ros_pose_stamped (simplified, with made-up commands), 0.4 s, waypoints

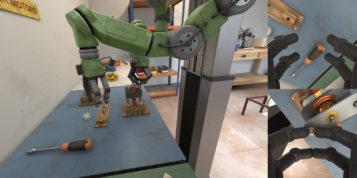R 221 -4 962, -1 0 -100, 87 -49 -1, 6, tips 19 -11 129, 18 10 129, -18 7 126, -18 -6 127. L 411 174 981, 0 0 -100, -54 84 0, 45, tips 18 30 146, 18 -31 147, -18 -30 146, -18 30 147. Base. Camera 311 593 1174, -8 -93 -37, -99 11 -6
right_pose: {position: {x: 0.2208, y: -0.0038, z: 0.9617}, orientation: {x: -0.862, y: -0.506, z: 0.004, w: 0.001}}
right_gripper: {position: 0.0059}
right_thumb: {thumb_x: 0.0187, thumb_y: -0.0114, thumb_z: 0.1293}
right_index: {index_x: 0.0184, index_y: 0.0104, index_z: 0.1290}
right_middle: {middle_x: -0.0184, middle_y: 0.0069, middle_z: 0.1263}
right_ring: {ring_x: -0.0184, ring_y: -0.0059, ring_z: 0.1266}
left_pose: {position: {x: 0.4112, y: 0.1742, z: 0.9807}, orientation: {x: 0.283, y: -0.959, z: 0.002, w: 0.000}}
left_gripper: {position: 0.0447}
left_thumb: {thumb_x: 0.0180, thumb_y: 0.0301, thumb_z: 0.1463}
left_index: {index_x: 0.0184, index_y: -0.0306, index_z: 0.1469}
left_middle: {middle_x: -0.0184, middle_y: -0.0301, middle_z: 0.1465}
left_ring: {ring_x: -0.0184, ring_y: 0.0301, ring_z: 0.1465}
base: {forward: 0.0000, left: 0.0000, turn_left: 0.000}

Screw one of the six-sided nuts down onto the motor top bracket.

right_pose: {position: {x: 0.2155, y: 0.0005, z: 0.9614}, orientation: {x: -0.940, y: -0.342, z: 0.002, w: 0.000}}
right_gripper: {position: 0.0000}
right_thumb: {thumb_x: 0.0187, thumb_y: -0.0024, thumb_z: 0.1253}
right_index: {index_x: 0.0184, index_y: -0.0026, index_z: 0.1230}
right_middle: {middle_x: -0.0184, middle_y: -0.0011, middle_z: 0.1233}
right_ring: {ring_x: -0.0184, ring_y: 0.0021, ring_z: 0.1236}
left_pose: {position: {x: 0.4109, y: 0.1743, z: 0.9808}, orientation: {x: 0.284, y: -0.959, z: 0.003, w: -0.002}}
left_gripper: {position: 0.0445}
left_thumb: {thumb_x: 0.0180, thumb_y: 0.0293, thumb_z: 0.1467}
left_index: {index_x: 0.0184, index_y: -0.0299, index_z: 0.1468}
left_middle: {middle_x: -0.0184, middle_y: -0.0294, middle_z: 0.1468}
left_ring: {ring_x: -0.0184, ring_y: 0.0302, ring_z: 0.1465}
base: {forward: 0.0001, left: 0.0000, turn_left: 0.000}
